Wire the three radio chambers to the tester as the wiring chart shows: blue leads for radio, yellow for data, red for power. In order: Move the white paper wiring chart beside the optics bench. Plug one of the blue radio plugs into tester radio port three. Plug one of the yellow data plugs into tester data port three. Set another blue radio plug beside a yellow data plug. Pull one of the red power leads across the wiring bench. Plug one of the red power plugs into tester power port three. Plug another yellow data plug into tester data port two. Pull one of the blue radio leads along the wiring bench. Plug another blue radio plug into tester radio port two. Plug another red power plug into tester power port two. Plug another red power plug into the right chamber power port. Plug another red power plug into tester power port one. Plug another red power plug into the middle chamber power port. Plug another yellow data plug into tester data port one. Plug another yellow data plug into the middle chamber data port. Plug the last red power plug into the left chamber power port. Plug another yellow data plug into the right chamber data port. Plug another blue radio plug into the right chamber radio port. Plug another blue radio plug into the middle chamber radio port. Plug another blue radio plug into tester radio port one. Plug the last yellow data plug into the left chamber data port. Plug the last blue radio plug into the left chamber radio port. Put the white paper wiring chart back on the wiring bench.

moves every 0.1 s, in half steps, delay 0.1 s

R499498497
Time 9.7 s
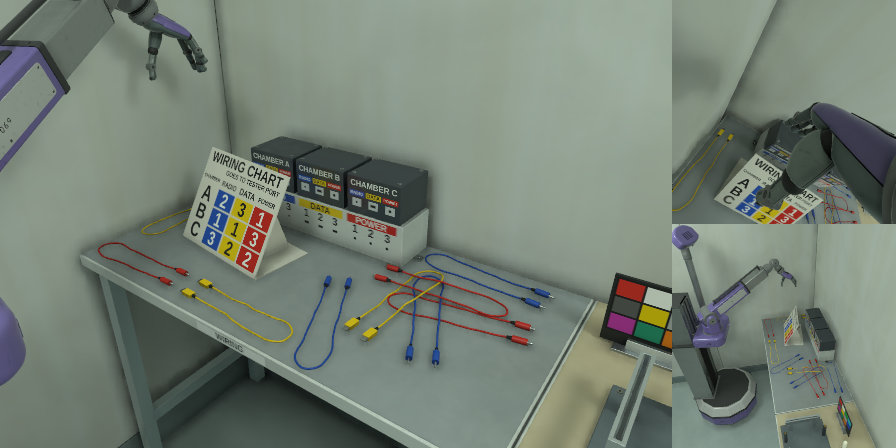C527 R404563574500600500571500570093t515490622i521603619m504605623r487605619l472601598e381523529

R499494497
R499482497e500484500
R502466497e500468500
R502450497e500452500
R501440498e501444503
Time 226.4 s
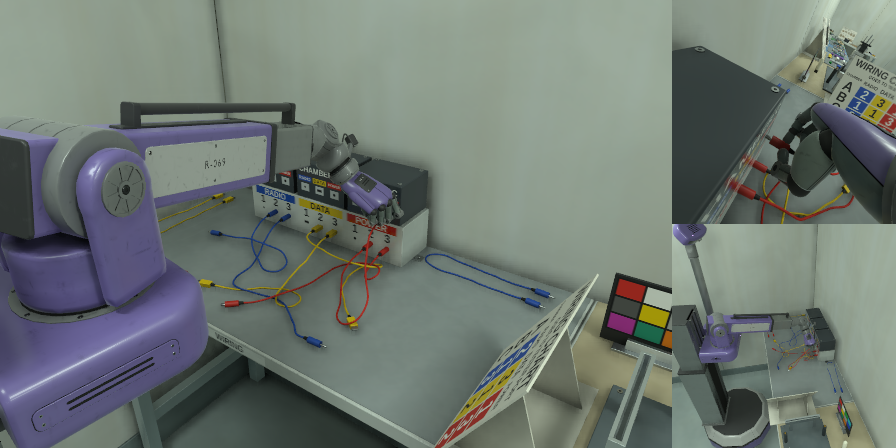C527 R521636517517596524581500442000t518536604i519559604m507533573r492530566l483531558e477583496

R503498499
R500498500
R500498500t501501499m500500501r500500499l501500502
R502498501
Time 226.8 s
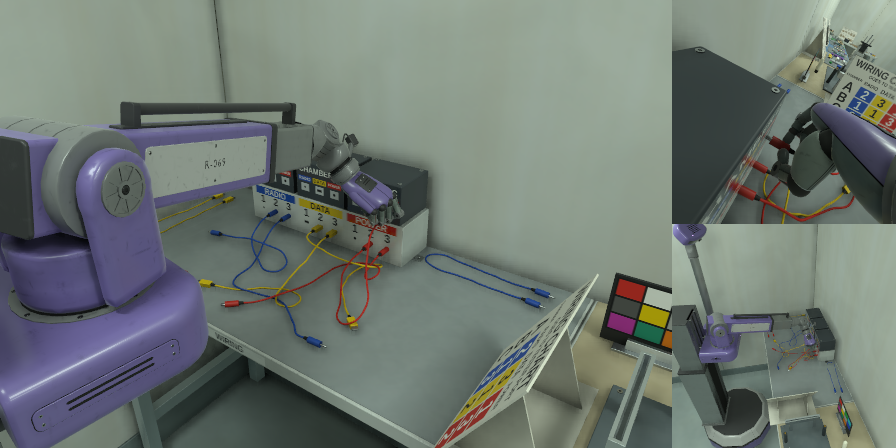C527 R521636517517596524581500442000t518536604i519559604m507533573r492530566l483531559e477583496

hold
Ri500495497
Rt501503499i501494497m500500499r500500498l501500500
Rt501504498m500500498r500500497l501500499
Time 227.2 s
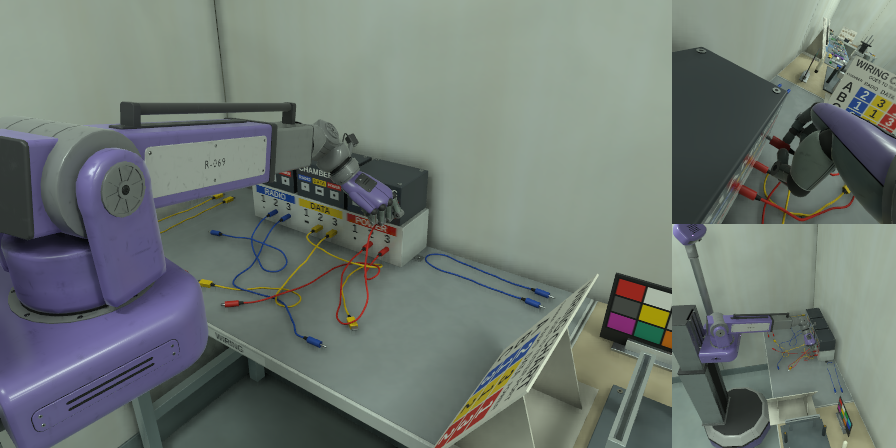C527 R521636518517596524581500442000t518536604i519559604m507533574r492530566l483531559e477583496

Ri502493496m500500497
Rt501506497i501493496
Ri501492495m500500498
Rr499500498
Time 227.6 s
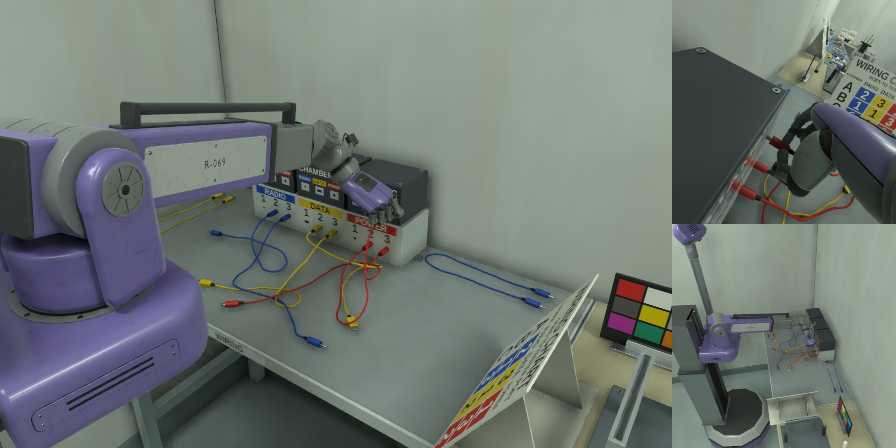C527 R521636517517596524581500442000t518536604i519558604m507533571r492529565l483531557e477583497

Rt501508496i501491495l501500500
Rt501512494i502488493m500500501
R503494499t502515491i503485490
R504494500t502516490m501500500
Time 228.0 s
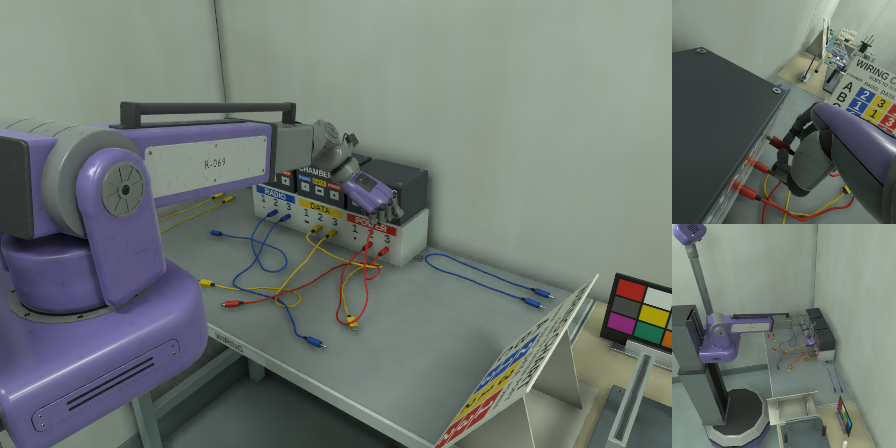C527 R521635517517596524581500442000t518536604i520558603m507533571r492529565l483531557e477582496

R506494506m500500499
R506498509
R509498513
R510500514
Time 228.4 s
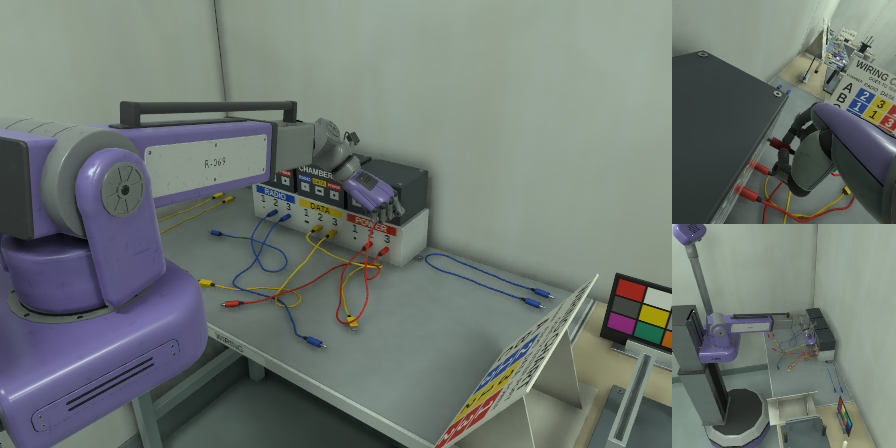C527 R522635518517596524581500442000t517537604i520557603m507533570r492529564l483531557e478582498

R512500515
hold
R506500509
R505502508507500497500
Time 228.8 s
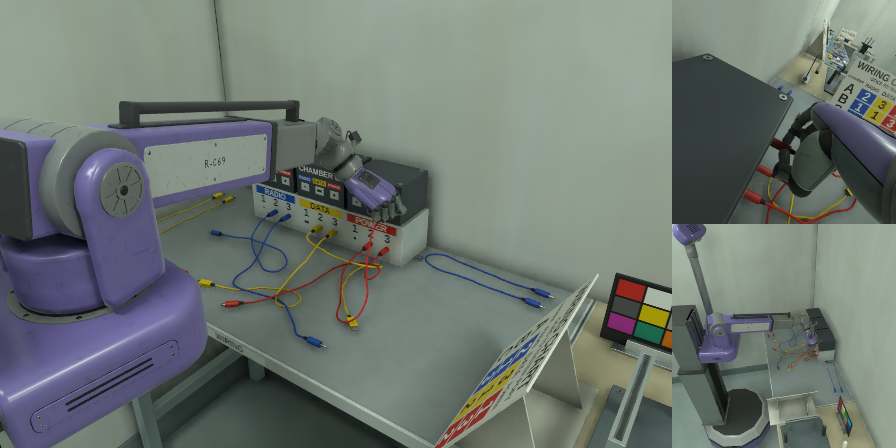C527 R523635519517595524581500442000t516537604i520557603m507533570r492529564l483531557e479582499

R505502508514502490500
R504502505517504487500t506516490l501500500
R504502505515504488500
R506502506509502494500
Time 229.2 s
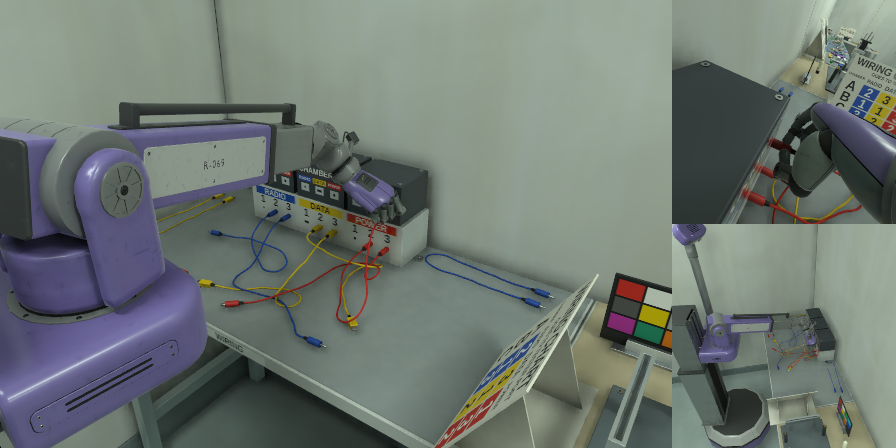C527 R523635520523592532580500440000t516537604i520557603m507533570r492529564l483531557e476584496

R506502506504500498500
hold
hold
R503500502t504512493i501489494r500500499l500500501
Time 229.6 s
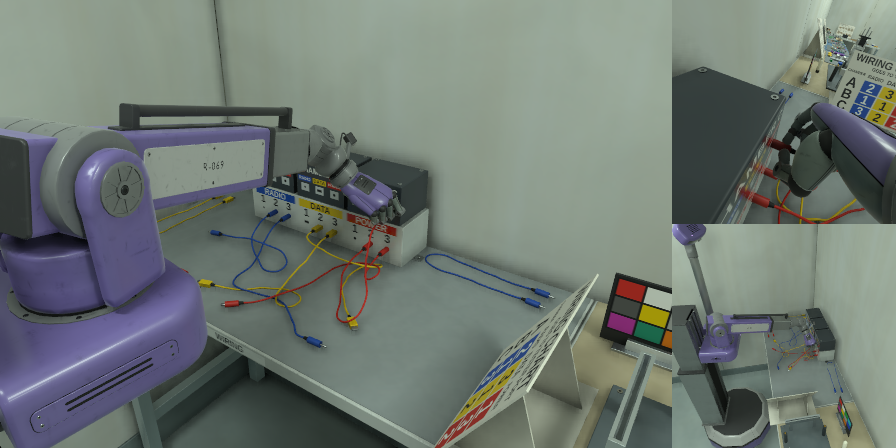C527 R523635520525590534580500440000t516537604i520557603m507533570r492529564l483531556e476584495

R500500500500500500500t501504498i500496498l500500501
R501500498t500499500i499500500r499500500l501500500
R501498498i498501500r499500500l501500500
R499496494t500499500r500501500
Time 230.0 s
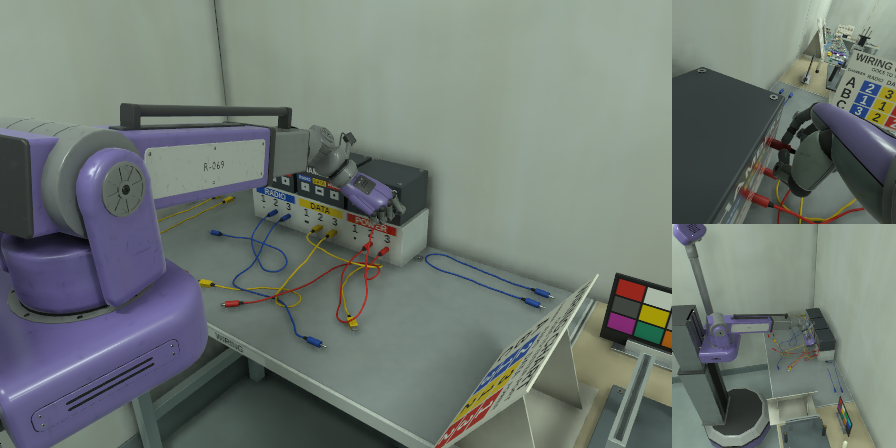C527 R523635520526590534580500440000t516536605i520558604m507533570r492529564l483531557e475584495

R495490492t500499500i499501500r500500499
R491476487t500497500i499503500
R486462482500502500500t500498499i499502500m500500501r500500501l500500501
R477460476499510502500t501496501i499504501m500501507r500500503l500501504
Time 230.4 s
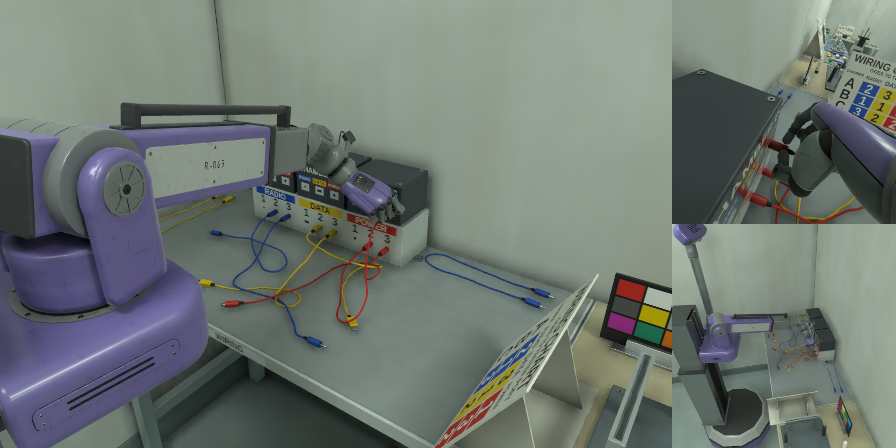C527 R522632518526590534580500440000t516534605i519561604m507533570r492529565l483531556e474581493

R467468474497522501500t501494500i499507501m500501511l500500505
R446482469495534504500t501494501i498507501m500502511r499501509l500501509
R428496464494544506500t501496500m499503508l500500505
R419524468494546506500t500499499m499502506r499501506l500500506
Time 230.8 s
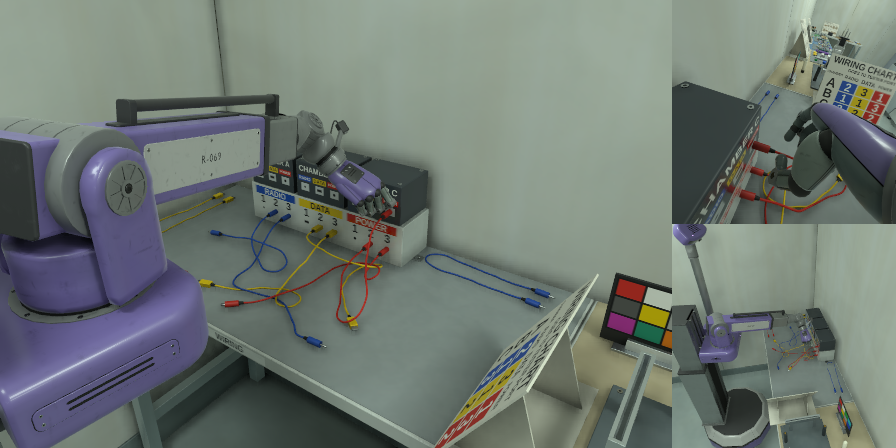C527 R514627513529591528569500428009t517527605i518568605m507534582r492530572l482531564e467577494

R425554476494544506500t500500499m500501503r500501503l500500505
R439578485495540508500m500501502r500501503
R449586491496536510500
R460576496497528508500m500501501l500501502
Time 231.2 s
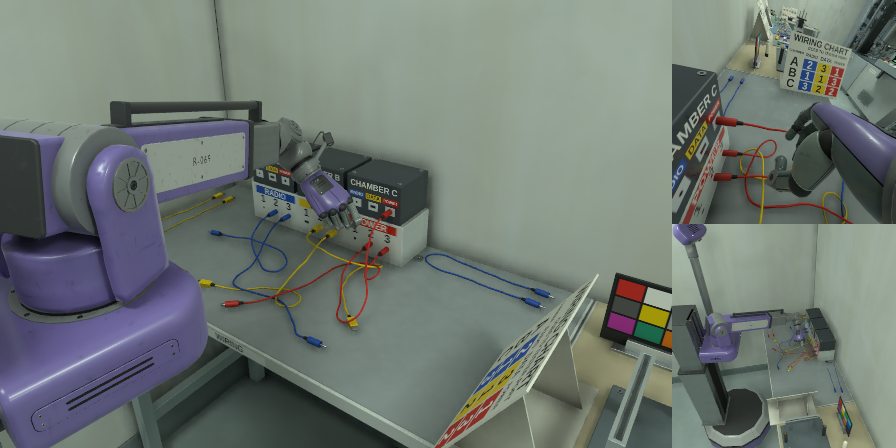C527 R499640509532593516544500410011t517527604i517569605m506536586r491531578l482531569e460587501

R472558496499520506500
R485532498498512503500
Rl500501501
hold
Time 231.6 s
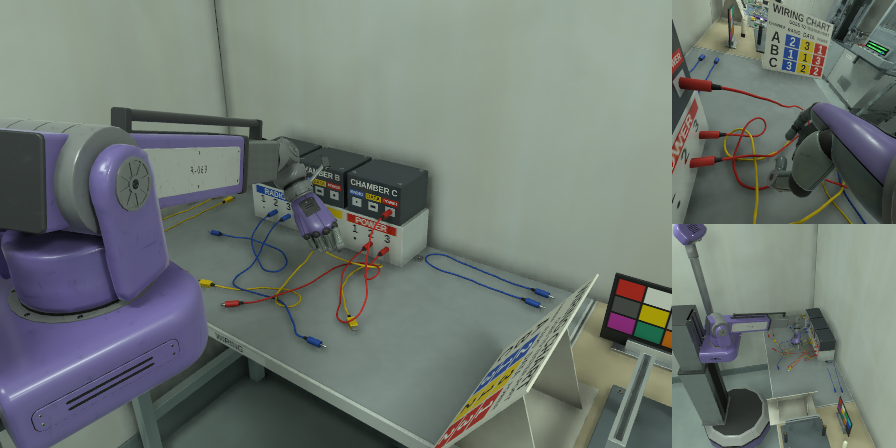C527 R495647508531594512535500406011t517527604i517569605m506536586r491531578l482532570e459593505

hold
B499502500
B495506500
B489514500
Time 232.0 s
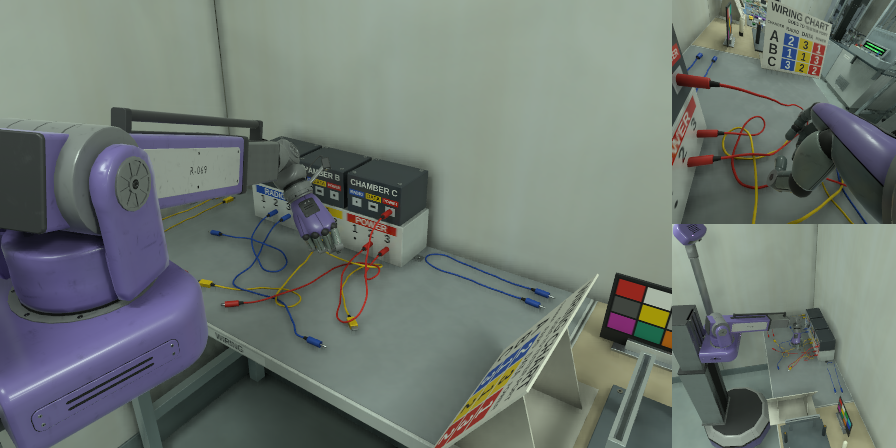C527 R494647509531594511535500406011t517527604i517569605m506536586r491531578l482532570e458593505

B483521500
B478528500
B474534500
B470540500
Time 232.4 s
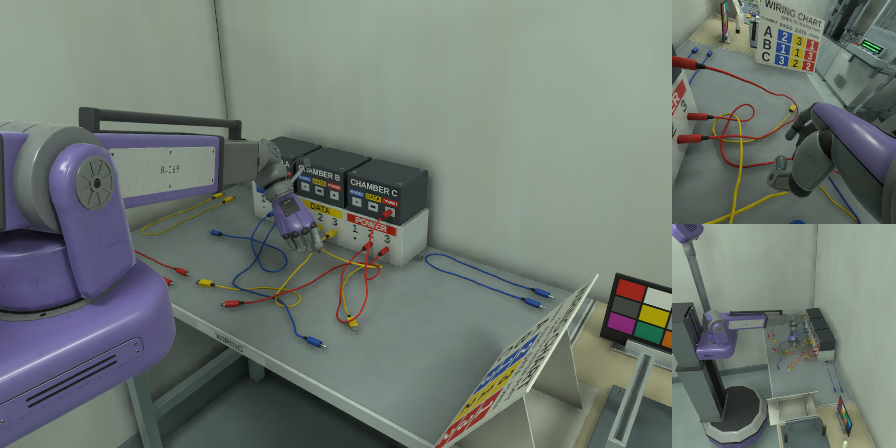C527 R480647510531594511535500406011t517527604i517569605m506536586r491531578l482532570e444593506

B466544499
B464547499
B461549500
B461550500
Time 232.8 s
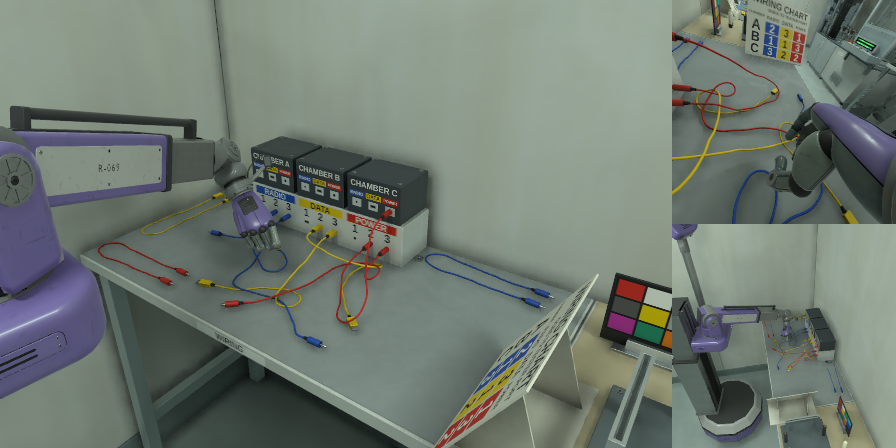C527 R456647513531594511535500406011t517527604i517569605m506536586r491531578l482532570e420593510

B461550500
B463549500
B464546500
B467542500
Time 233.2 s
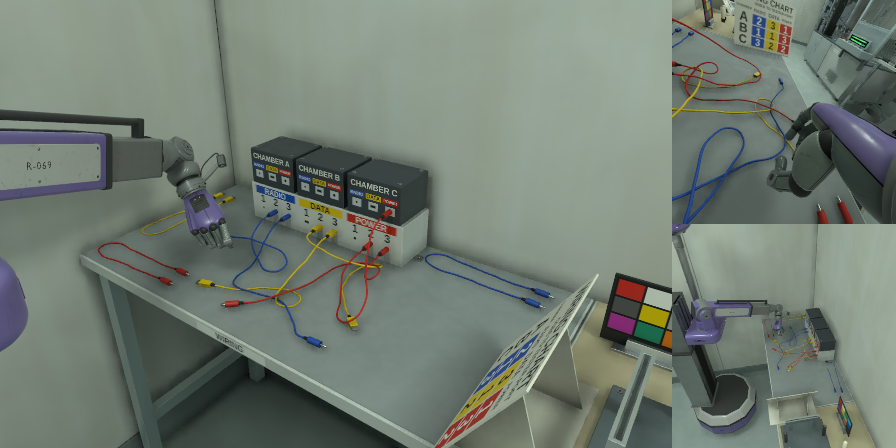C527 R427647517531594511535500406011t517527604i517569605m506536586r491531578l482532570e395593513

B471537500
B475532500
B480525500
B486518500
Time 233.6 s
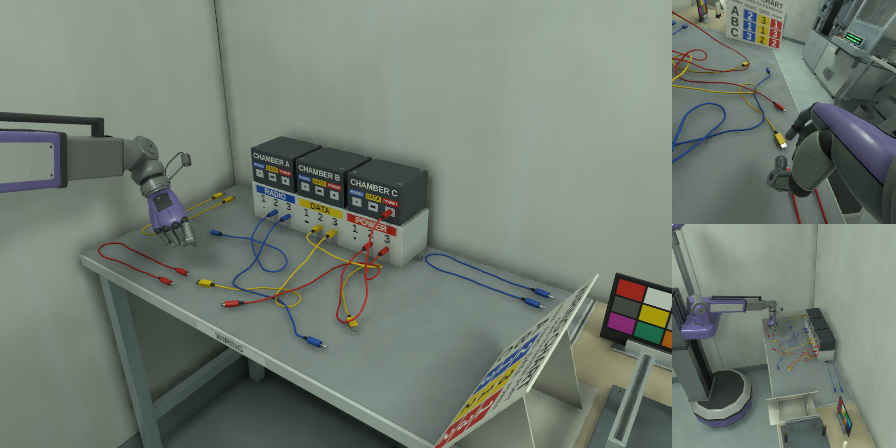C527 R412647519531594511535500406011t517527604i517569605m506536586r491531578l482532570e378593515

B492511500
hold
hold
hold
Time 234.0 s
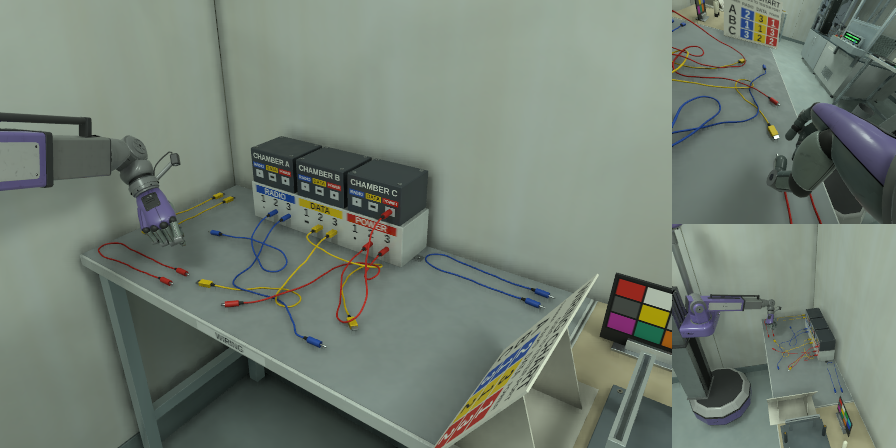C527 R410647519531594511535500406011t517527604i517569605m506536586r491531578l482532570e375593515

hold
R489510495499508502500
R476520492500518504500
R466532490500526504500
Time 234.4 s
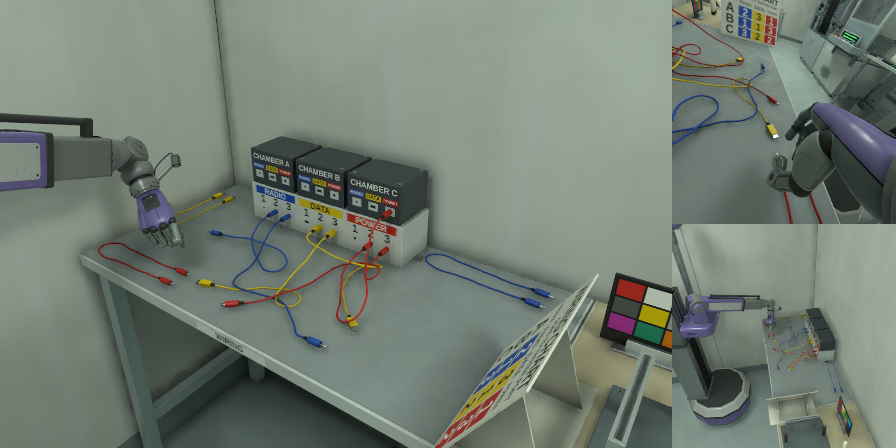C527 R408649519530595509530500405011t517527604i517569605m506536586r491531578l482532570e374595516

R464534489500528504500
R469530490500524504500
R478520491500518504500
R487512494500510504500
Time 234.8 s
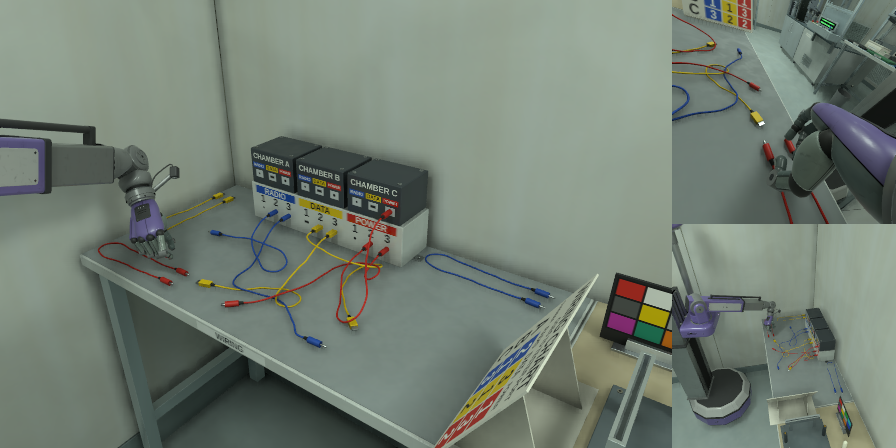C527 R402655517530595504515500401011t517527604i517569605m506536586r491531578l482532570e373600519

R493506496501506503500
hold
hold
R501498498499500502500
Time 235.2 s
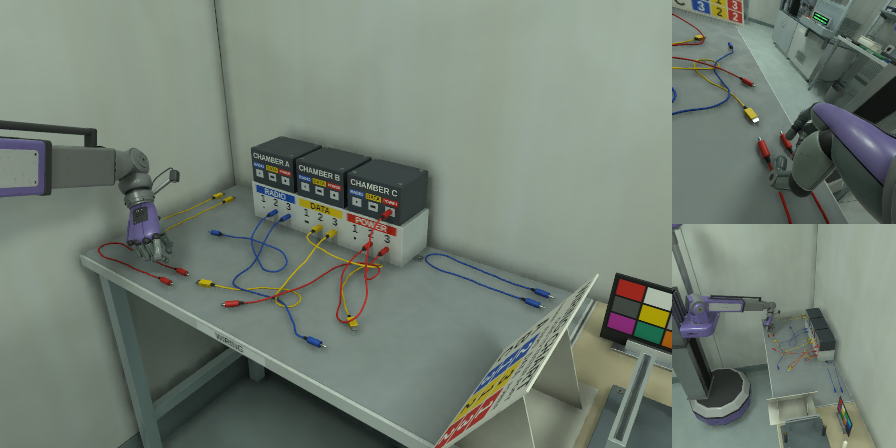C527 R401656517529596504512500401011t517527604i517569605m506536586r491531578l482532570e373600519

hold
hold
R514518500500506500500
R529536499501512498500
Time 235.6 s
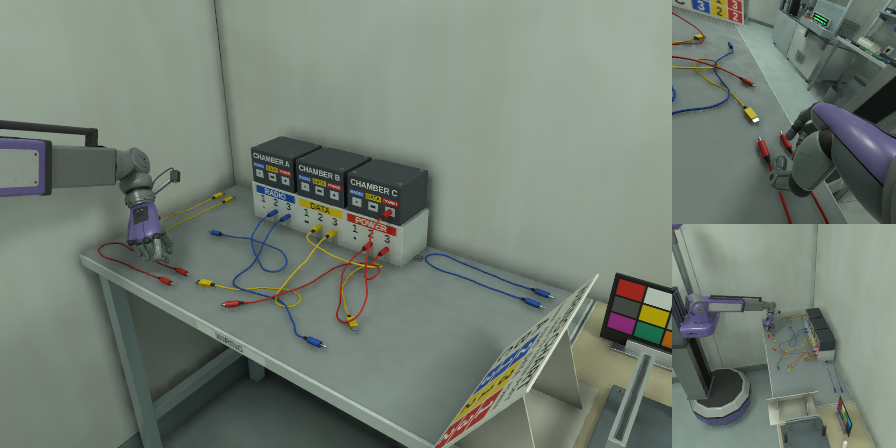C527 R401657517528596503511500401011t517527604i517569605m506536586r491531578l482532570e374601520

R531544500
R522538499
R511532497
R506526499t500502500i500498500
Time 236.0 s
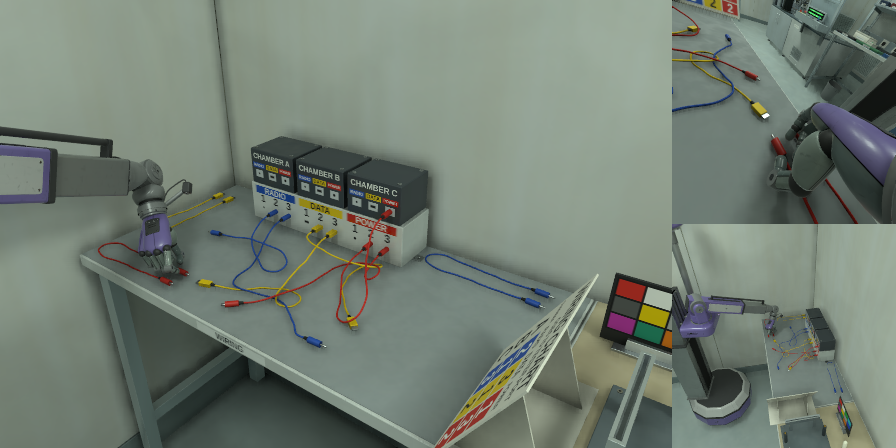C527 R406665517529596502506500400011t517527604i517569605m506536586r491531578l482532570e379608521

R501516498t501505500i501495500
R501508498
Rt500503500i500496500
Ri500496500
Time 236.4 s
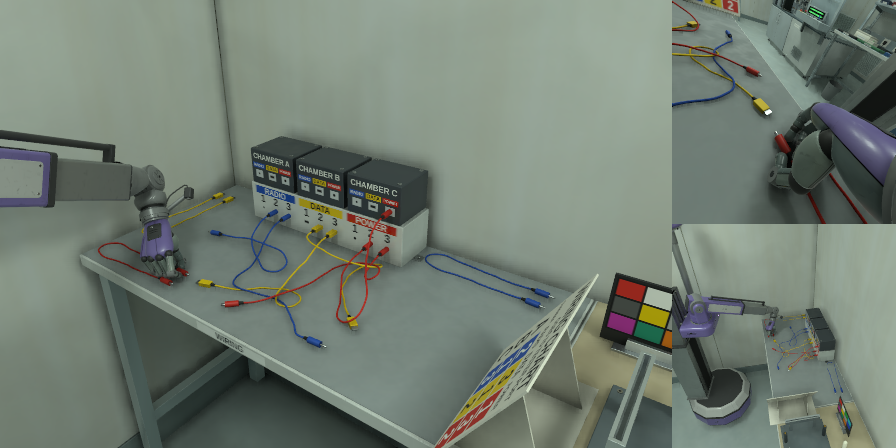C527 R406667517529596502507500400005t518531604i518565604m506536586r491531578l482532570e379610521

Rt499502500i500496500
Rt500503500i501496500
Rt500500499i500499500
Rt500503499i500497499m500499498r500499497l501500498
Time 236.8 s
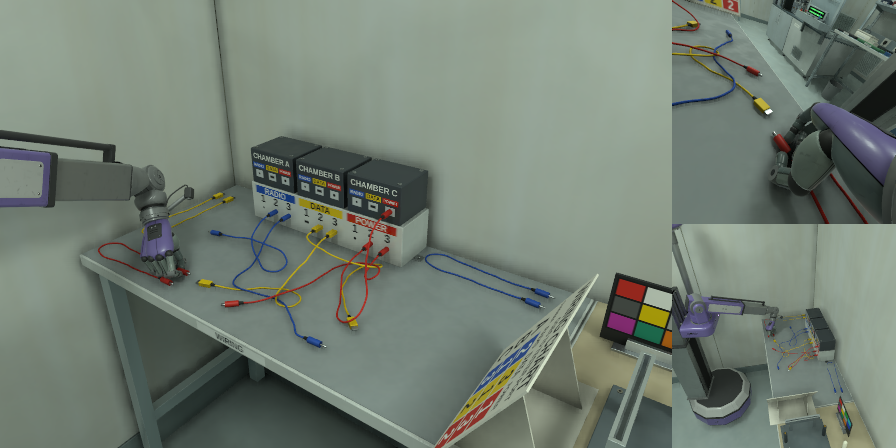C527 R406667517529596502507500400003t518532603i519562604m506536586r491531578l482532570e379610521

Rt500506497i501495497m500498496r500499496l502499496
Ri501494497m500498496r500499496
Rt500507498i501493497m500498496r500499496l502499496
Ri501494498m500498496r500499496l501499496
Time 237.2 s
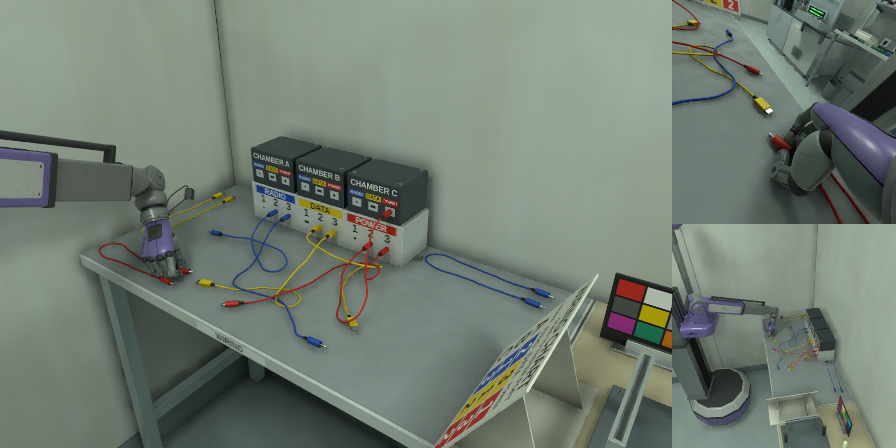C527 R406667517529596502507500400000t518535602i519559602m507534582r491530574l483531566e379610521

Rt501507499i501494498m500499496r500499496l501499496
R499502497m500499496r500499496l501500496
Ri501493497m500499496r500499496l501500497
R499502497m500499496r500499496l501500497
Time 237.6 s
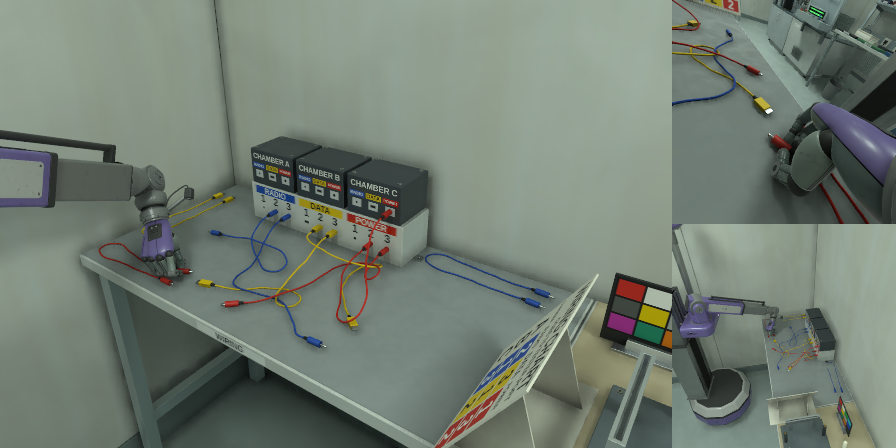C527 R406667517529596502507500400000t518536603i519559603m507533577r492529570l484530560e379610521

R499496497m500499496r500499496l500500498
R499488497
R501482498m500500497r500500497l500501499
R501476498t500503498i501495497m500500497r500500497l500501499
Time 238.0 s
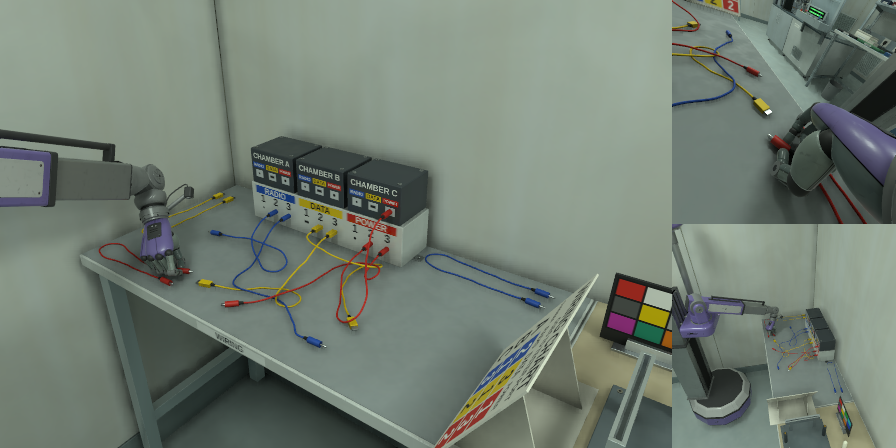C527 R406666517529596502507500400000t518536603i519559604m507532573r492528567l483530558e379609521

R501470498t500501499i501497498m500501498r500501498
R499466497m500501500l501500502
R501468498m500501502r500501499
R501476498l501500503
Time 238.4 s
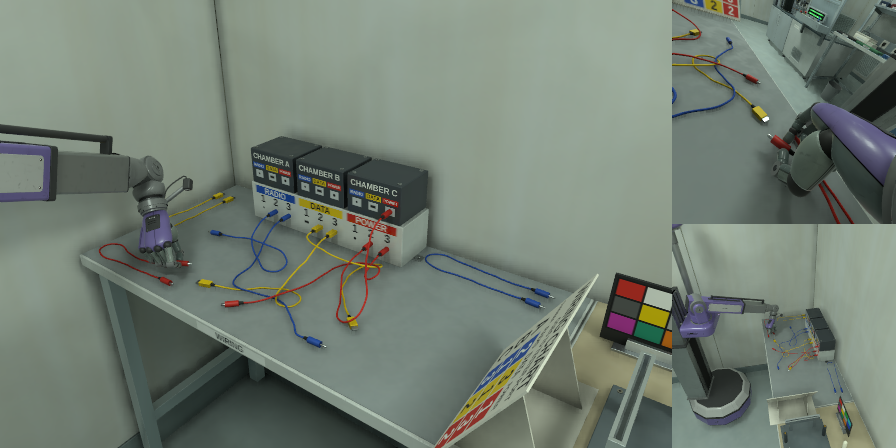C527 R406660517529596502507500400000t518536603i519560604m507533572r492529566l483531558e379604521

R501486498
hold
hold
hold
R507482497500494500500
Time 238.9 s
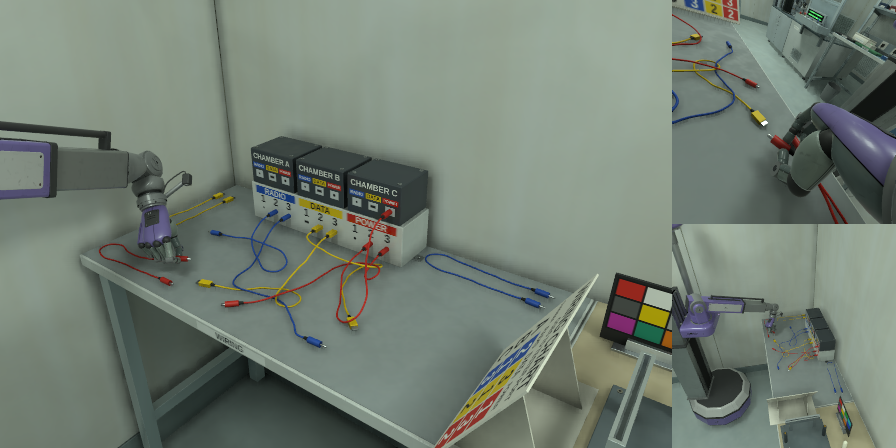C527 R406658517529596502507500400000t518536603i519560604m507533573r492529566l483531558e379602521

R517464496501488498500
R535446496503480499500
R553440498504474498500m500500501r500501499
R575438497504470498500
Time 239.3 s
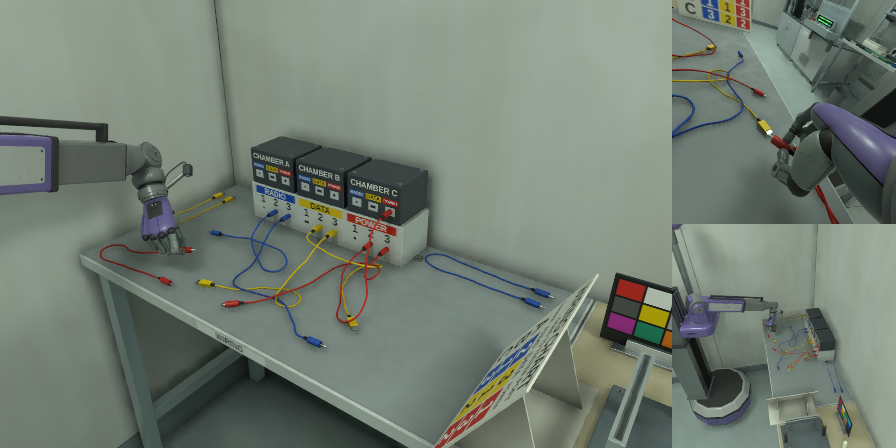C527 R412650517529596507518501402000t518536603i519560604m507533573r492529566l483531558e381595517

R592442496503468495500t501502499i501495498
R605452498503468495500t501503498i501494497m500500499r499500497l501500500
R612466499505468496500t501504498m500500498l500500499
R616480499505468496500t501505497i501494496m500500497
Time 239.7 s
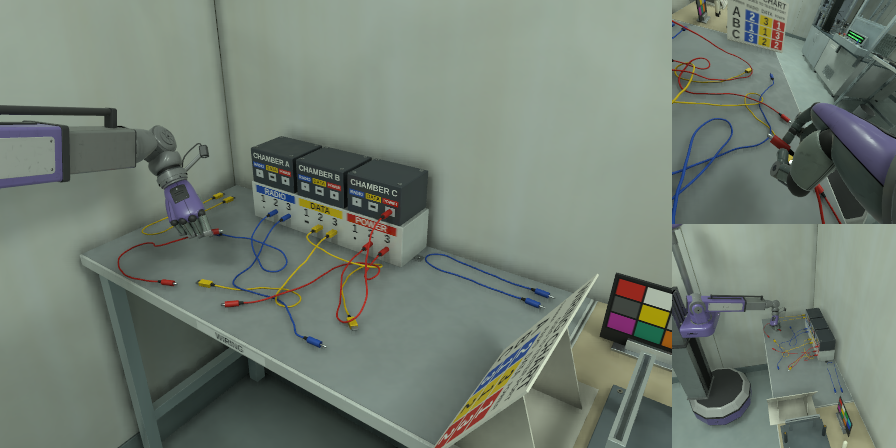C527 R434640517527595516541504409000t518536603i519559604m507533572r492529565l483531558e393587512

R618492501505470496500t501506497i501493496r500500497
R618506501504470498500
R615518501504470498500t501508497i501492496l501500500
R615528501505470496500
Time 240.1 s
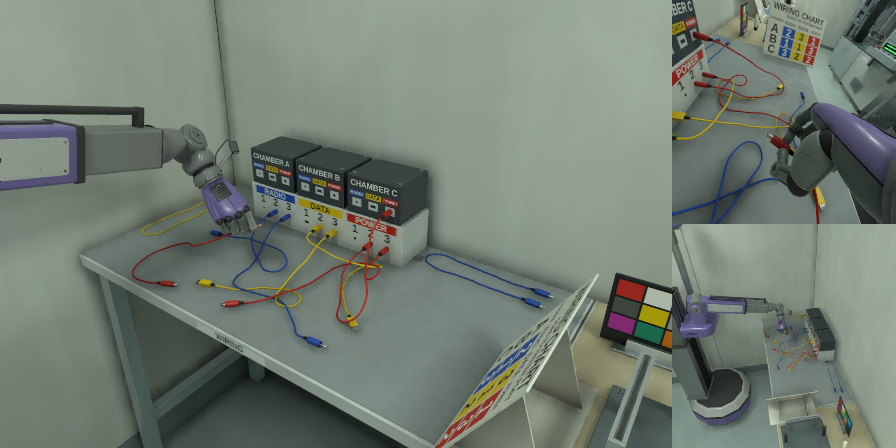C527 R456642518524594523558505419000t518536604i519559604m507533570r492529564l483531557e409587507

R614532503505472496500
R612538506506472499500
R608544509506472499500
R606550512506472499500
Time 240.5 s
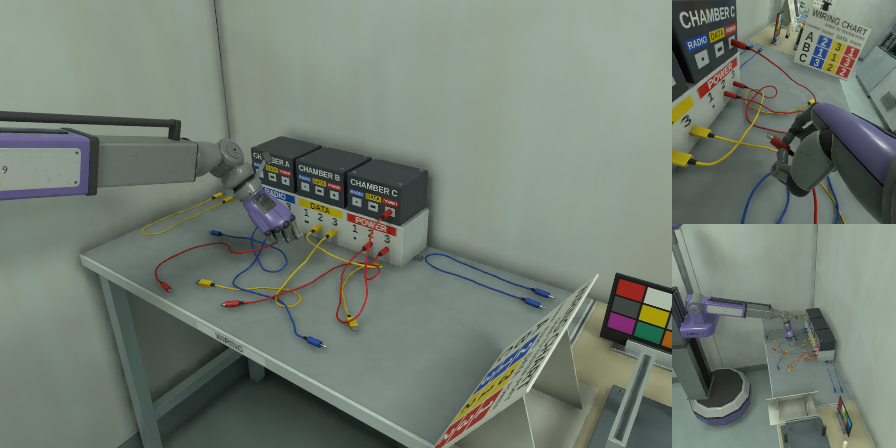C527 R475649519520593529571507430000t518536604i519558604m507533570r492529564l483531557e427594503

R601550516506472499500
R592546520506472499500
R576538522506476499500
R554526520504480498500
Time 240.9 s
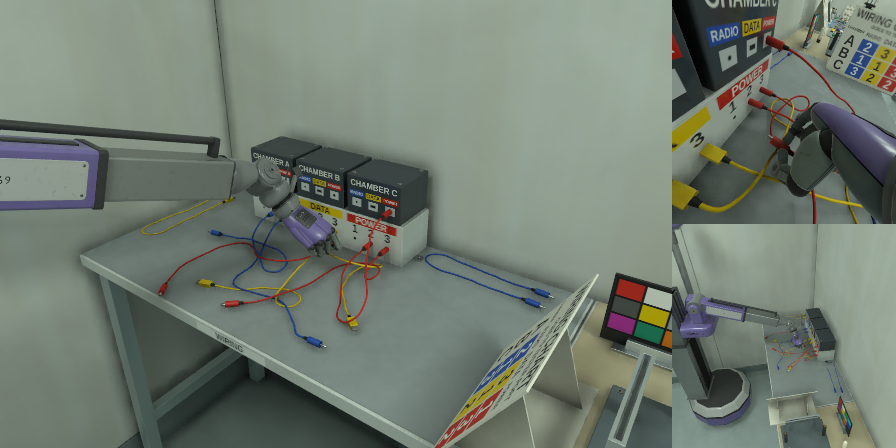C527 R492658523515593535582508444000t518536604i519558604m507533570r492529564l483531557e443602502

R537516516504486498500
R521508511503490499500t501509495
R512504507t501507495i500494497
Rt501505497i500497499
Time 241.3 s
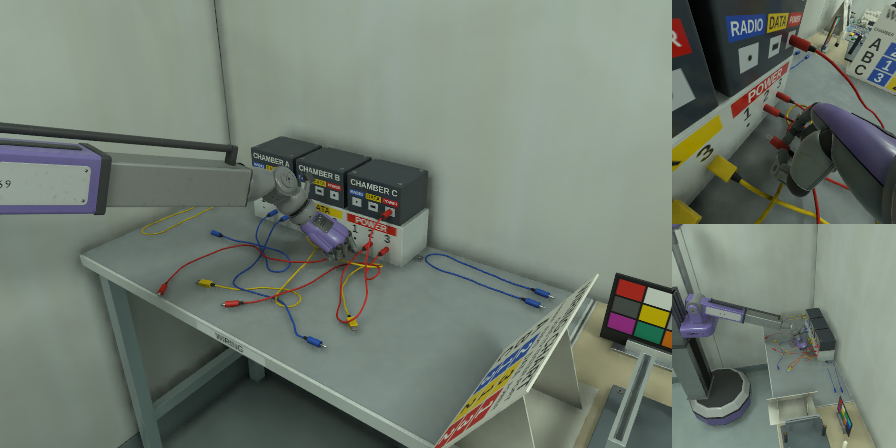C527 R497660526512592537586509450000t518536604i519558604m507533570r492529564l483531557e448605502

Rt501504498m500500501l501500502
R501498498m500500502r499500500
Rl501500503
Rm500500502
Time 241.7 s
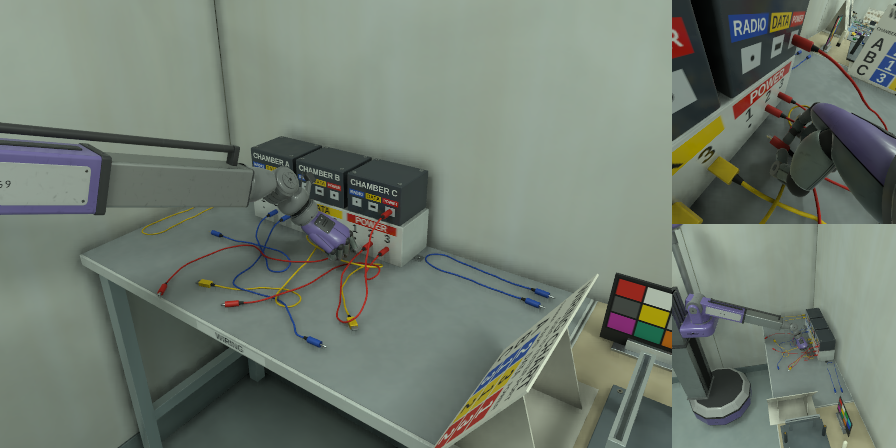C527 R498660526512592537586509450000t519536604i519559604m507533572r492529565l483531558e449605502

hold
hold
Rm500500501r500501500
hold
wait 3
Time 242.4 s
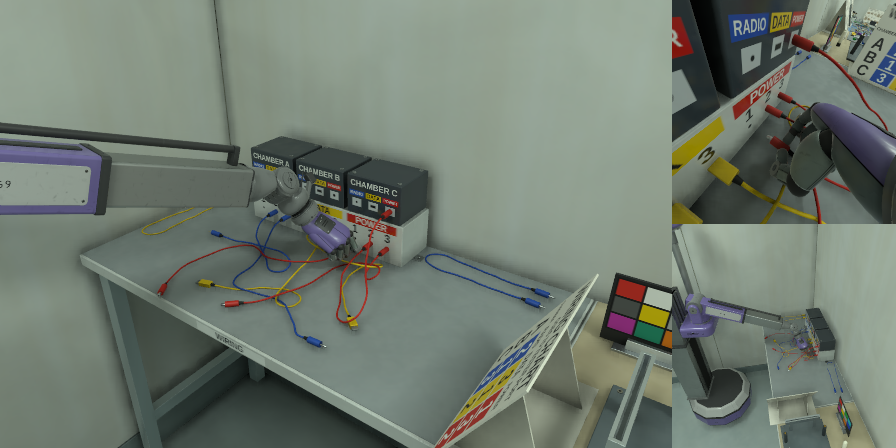C527 R498660526512592537586509450000t519536604i519559604m507533574r492530567l483531559e449605502

hold
hold
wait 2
R505496508
R509496515
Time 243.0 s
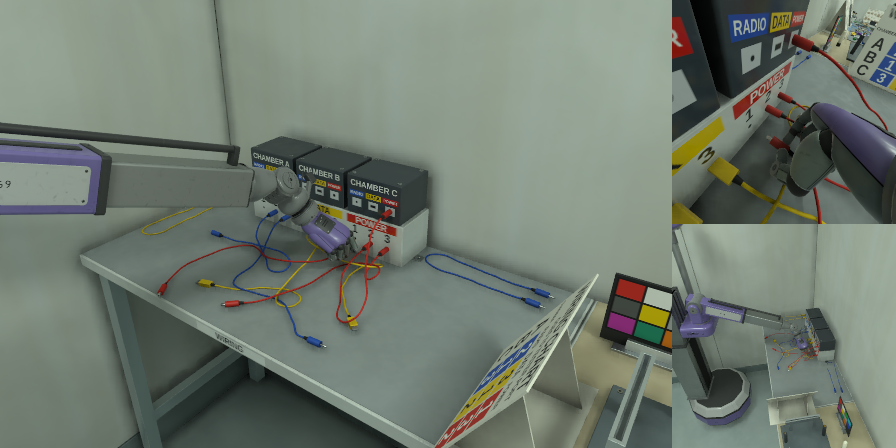C527 R498660527512592537586509450000t519536604i519559604m507533574r492530567l483531559e449605502

R515496521
R513496520500498500500
R511496516
R508496510
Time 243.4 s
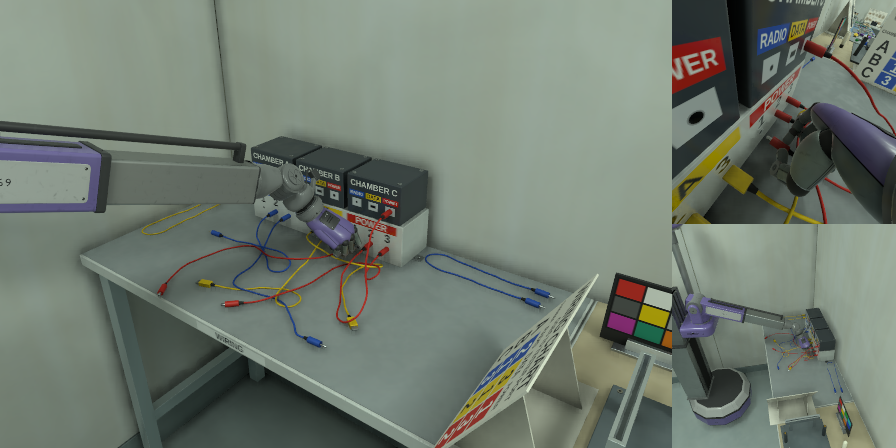C527 R501660531512592537587509451000t519536604i519559604m507533574r492530567l483531559e452605506

R506498506
hold
R501498503
hold
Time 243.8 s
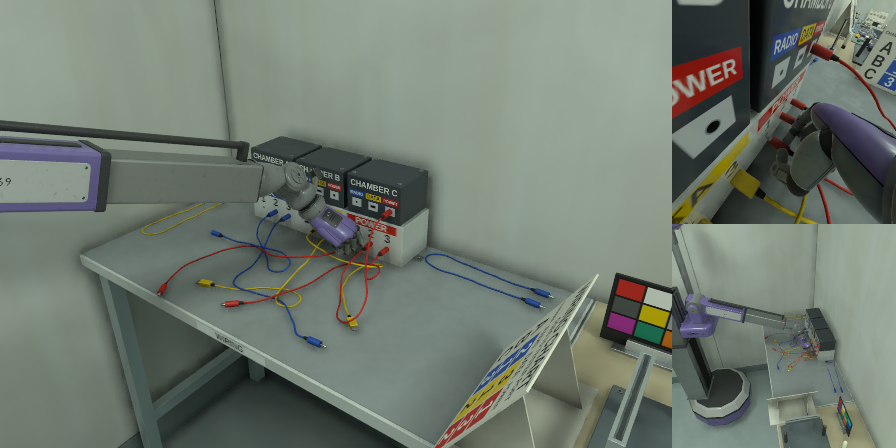C527 R502660532512592537587509451000t519536604i519559604m507533574r492530567l483531559e453605507

hold
R502498497
R501498498
R500498500
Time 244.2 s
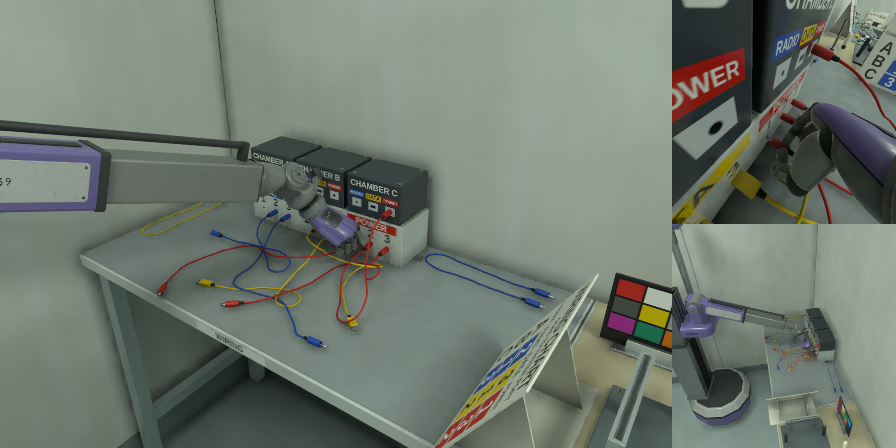C527 R502660532512592537587509451000t519536604i519559604m507533574r492530567l483531559e453605508

hold
R502498501
Rt500504497
Rt500505497i501495498m500500499r500500497
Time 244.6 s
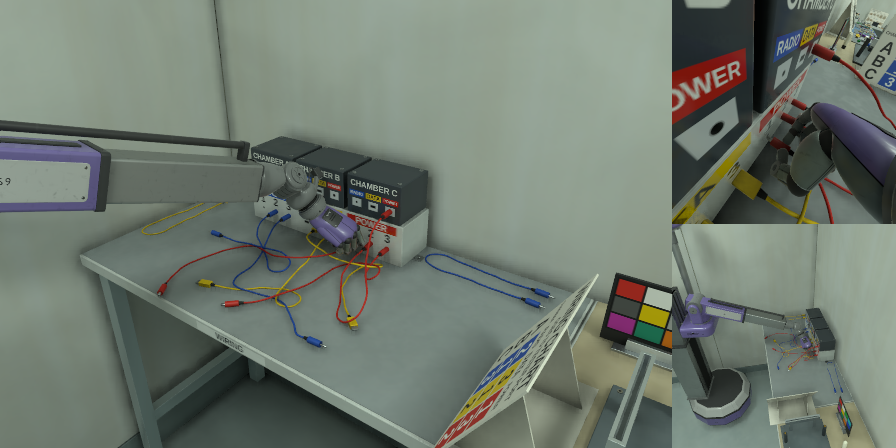C527 R502660532512592537587509451000t518536604i519559604m507533574r492530567l483531559e453605508

Rt500506497i501495497m500500498l500500499
Ri501494497m500500497r500499497
Rt501507496i501493496
Rt501508495r499500498l501500500
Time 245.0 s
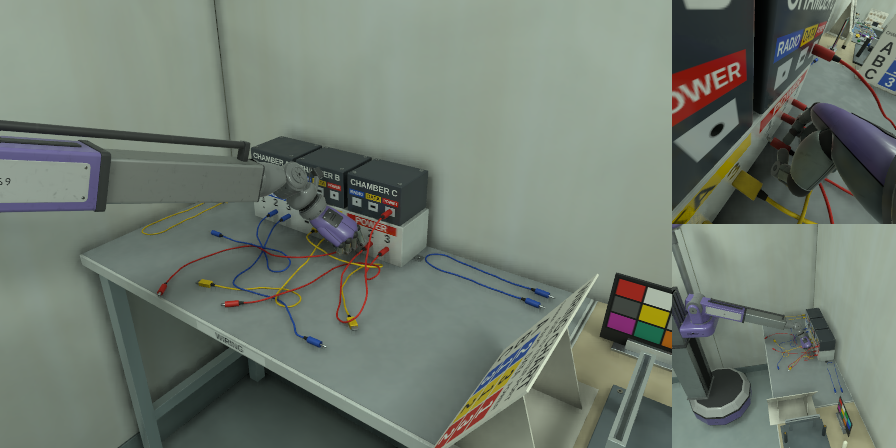C527 R502660532512592537587509451000t518536604i519558604m507533571r492529565l483531557e453605508

Rl501500500
Rm500500499
Rr500500498
R498498496
R494498491
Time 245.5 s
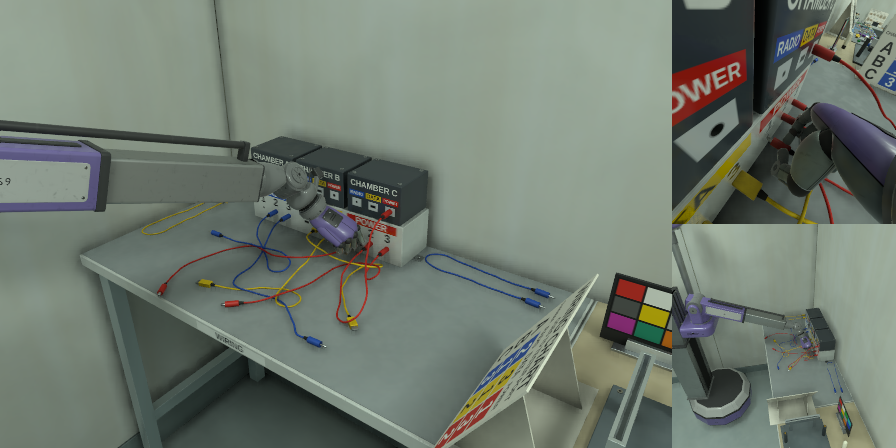C527 R502660532512592537587509451000t518537604i519558604m507533570r492529564l483531557e453605508

R491498487t501507496i501494497
Rt501504497i501497499
Ri500498499m500500501r500500499l501500501
Rt500503498m500500502r499500500l501500502
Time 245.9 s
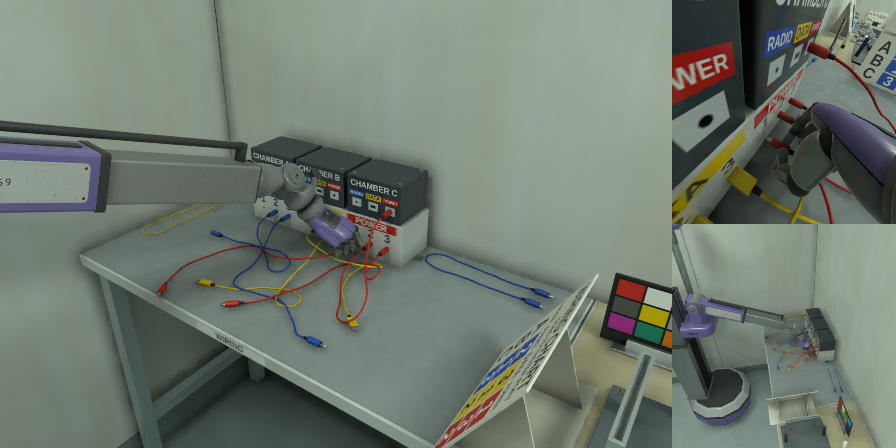C527 R501660531512592537587509451000t519537604i519559604m507533570r492529564l483531557e452605506

Rm500500503l501500503
Ri501496498r499500501
hold
hold
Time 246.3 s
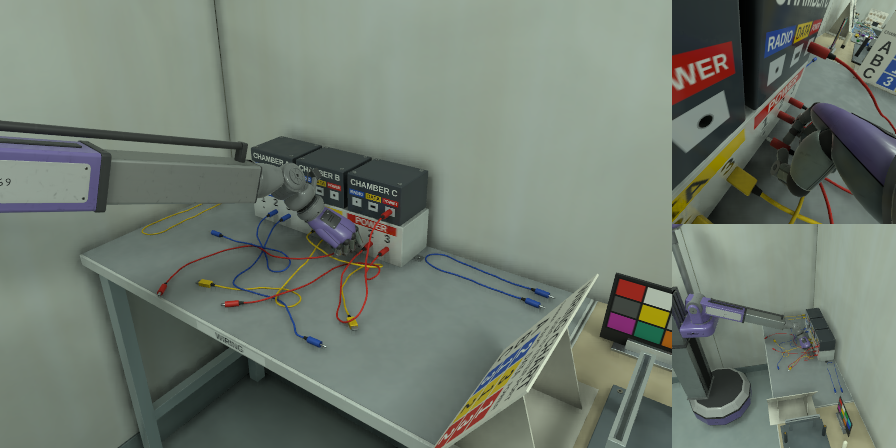C527 R501660531512592537587509451000t518537604i519559604m507533573r492529566l483530559e452605506

R501496498504508498500
R503496499507516497500
R502498501506514499500
R502498504
